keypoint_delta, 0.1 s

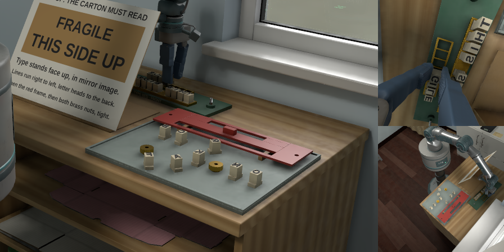R -26 530 1655, 0 100 -1, -65 0 -76, 19. Base. Camera 576, 2 37 93, 100 -6 0

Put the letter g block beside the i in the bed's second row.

R500503500497499497503499504 B500500500
